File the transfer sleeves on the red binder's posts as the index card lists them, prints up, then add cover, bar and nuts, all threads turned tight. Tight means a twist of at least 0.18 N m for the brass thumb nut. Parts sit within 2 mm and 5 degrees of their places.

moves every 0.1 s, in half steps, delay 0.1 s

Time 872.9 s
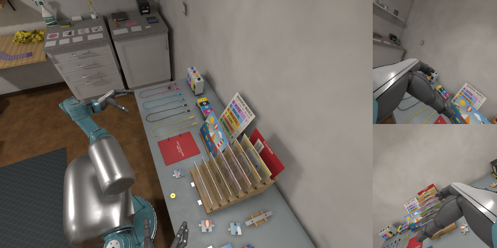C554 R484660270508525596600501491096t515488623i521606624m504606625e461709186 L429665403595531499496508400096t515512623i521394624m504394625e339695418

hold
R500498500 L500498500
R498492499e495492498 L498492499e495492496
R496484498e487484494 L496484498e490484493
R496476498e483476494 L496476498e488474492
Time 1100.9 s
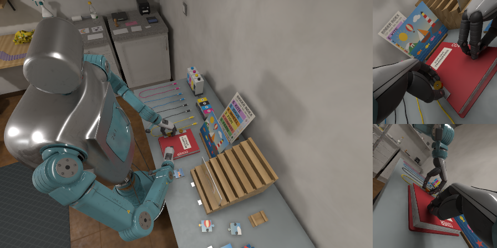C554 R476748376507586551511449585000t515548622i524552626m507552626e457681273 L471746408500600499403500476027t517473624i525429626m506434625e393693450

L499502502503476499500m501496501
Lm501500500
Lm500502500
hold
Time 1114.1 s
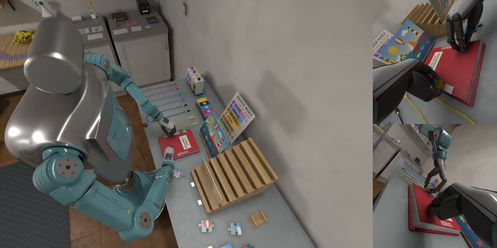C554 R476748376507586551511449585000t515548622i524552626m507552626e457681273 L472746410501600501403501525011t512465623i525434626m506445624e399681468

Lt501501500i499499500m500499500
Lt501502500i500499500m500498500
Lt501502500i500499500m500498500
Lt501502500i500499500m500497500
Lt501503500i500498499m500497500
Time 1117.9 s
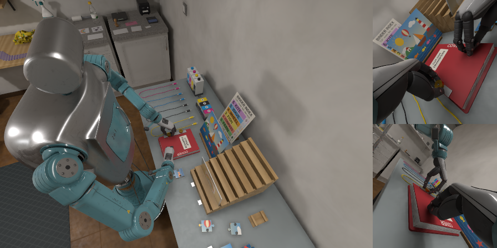C554 R476748377507586550511449585000t515548622i524552626m507552626e457681273 L471746410501600501401500512015t516467624i524434626m505442624e397684465

L500502491499524502500t498479492i498516495m501503498
L500502491499514502500t498480492
Li498518495m501502499
Lt501482493i498518494
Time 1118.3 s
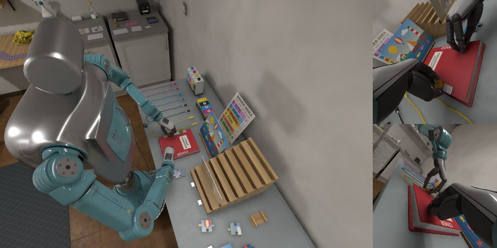C554 R476748377507586550511449585000t515548622i524552626m507552626e457681273 L471746410500600501403500525012t512465623i524434626m506443623e399681468

Lt504482494
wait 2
L496500489497504501500t502491498i498509498
L496500489497506501500t500500499i499500500m500499500
Lt500501500i500499500
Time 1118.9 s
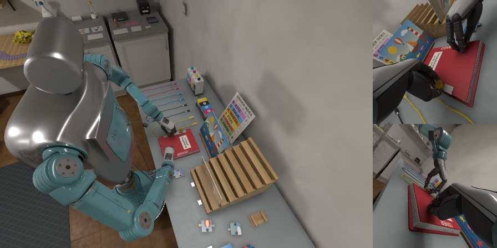C554 R476748376507586551511449585000t515548622i524552626m507552626e457681273 L471746410500600501403500526013t511466623i524434626m506443623e399681468

L496502489499494502500t500501500i501499500m500498500
L498500490499462502500t500502500i501499500m500497500e482532463
L498500490497428501500t500502500i500498500m500497500e467556428
L500500491498410499500t502508500i499494499m501489501e466566401
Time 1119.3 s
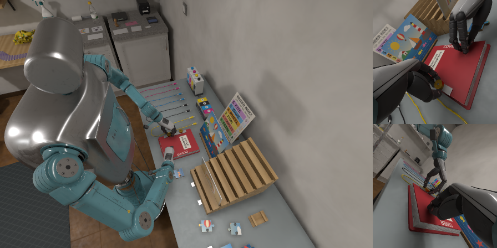C554 R476748376507586550511449585000t515548622i524552626m507552626e457681273 L471747410499600500400499501018t510469623i525431626m506439623e396687461

L501500494500412500500t504510501i499496499m501488501
L500500500500442500500t505509501m501489501
Li498500499
Lt502501500m500498501
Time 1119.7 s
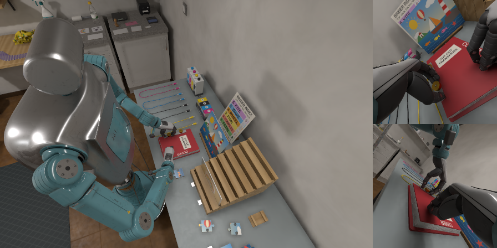C554 R476748377507586551511449585000t515548622i524552626m507552626e457681273 L471746407500600499408499461036t515478624i525427626m507427625e392695447

Lt500499500i497501499
Lt500498500m500500501
Li499502500m500501501
Li501502501
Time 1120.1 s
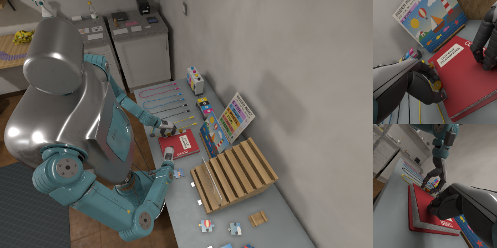C554 R476748377507586551511449585000t515548622i524552626m507552626e457681273 L471746409500600499408500460034t515477624i523428625m507427625e392695447

L501500503502500501500t500496500i501503501m500505500
L499500506503500499500t500491500i501508500m500510499
L499500506t500495500i500506500m500507500
L500500504500502500500t500493499i499505499m499504499
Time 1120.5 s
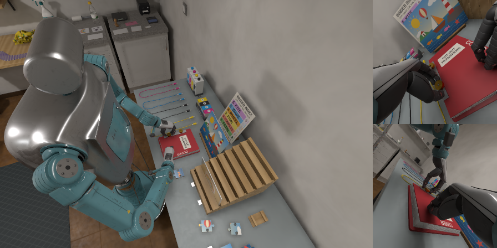C554 R476748377507586551511449585000t515548622i524552626m507552626e457681273 L471746410500600501408501460021t516471624i524434626m507435625e392694447

Lt501484495i498509497m499506497
L502500501500500500500t503473489i498514495m499511494
Lt503473489i498515495m500510495
L502500501t503473489i498518494m500508497
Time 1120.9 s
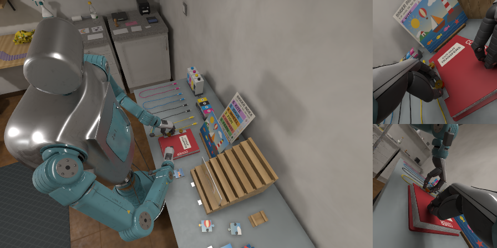C554 R476748377507586551511449585000t515548622i524552626m507552626e457681273 L470746410500600501408500461014t515467623i524434625m506441622e392694448

L502500501500508500500t504473489i497519494
L502500501500522500500i497519494m499508498
L503500499500532500500t508474489i497521493
L503500499499536502500t507481493i498518495m500503500
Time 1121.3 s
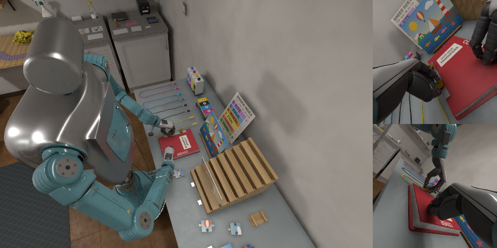C554 R476748377507586551511449585000t515548622i524552626m507552626e457681273 L470746410501600501404501473010t513465623i524434626m505446622e392692452

L502500496499538502500m500501500
L502500496499538502500t505479492
L502500495497538501500i497517495
L501502494497538501500t503480493i498517495m500499501
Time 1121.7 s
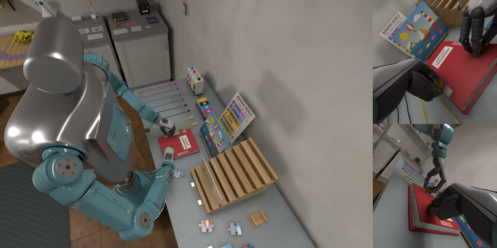C554 R476748377507586551511449585000t515548622i524552626m507552626e457681273 L471746411500600501400500499011t517466623i524433626m505447622e394687461

L501502494497538501500t501483494i498516495m500501499
L501502494499536502500t500484494i499516495m500500499
L500502496499528502500t500485495m501499500e523476528
L500502496499518502500m501498501
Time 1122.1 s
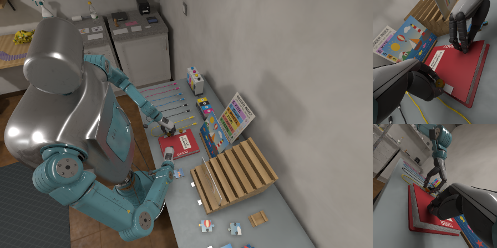C554 R476748376507586551511449585000t515548622i524552626m507552626e457681273 L471746411500600501402500522010t515465623i524433626m505448621e398682468

Lt502485495i498518494
L497502492497504501500t502484494
hold
hold
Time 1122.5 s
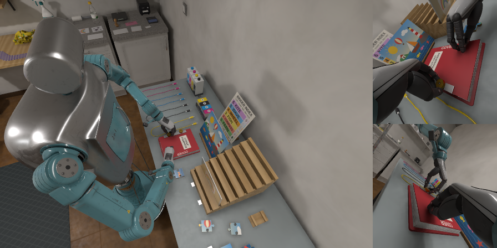C554 R476748377507586551511449585000t515548622i524552626m507552626e457681273 L471746411501600501403500526010t515465623i524433626m506447621e399680469

L497500492499504502500t502488496i499513496m500499500
Lt501496499i500505499m500499500
Lt500501500i500499500
L497502492498500499500t500501500m500498501
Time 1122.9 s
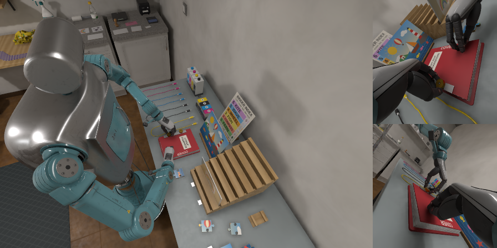C554 R476748377507586551511449585000t515548622i524552626m507552626e457681273 L471746411500600501404500527012t515466623i524432626m506447621e400680469

Lt500502500i500499500m500497501
L498502495499502502500t500502500i500498500m500496501
Lt501506500i500495499m501489502
L498498495499494502500t501512501i499490499m501482503
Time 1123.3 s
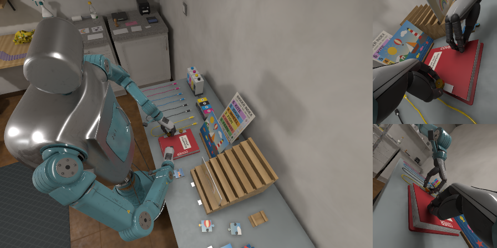C554 R476748377507586551511449585000t515548622i524552626m507552626e457681273 L471746411500600501404500527017t515469623i524429626m506445620e399680469

L499488493498468499500t500514501i500490499m501473504
L502478496500440500500i500496500m501475503
L507468503500426500500t500506500i500501500m500490501
L516462507500424500500m500501501
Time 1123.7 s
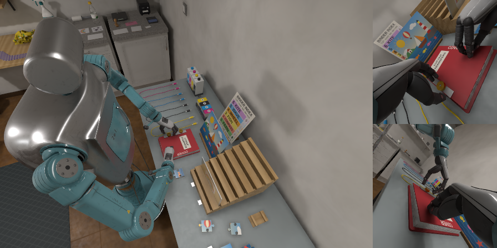C554 R476748377507586551511449585000t515548622i524552626m507552626e457681273 L471742410500600500400500492048t515482624i524421625m507417625e395688460

L535468514500422500500m499506500e517550418
L552480521502422501500
L565492525502424501500m500502500
L565498525501424498500
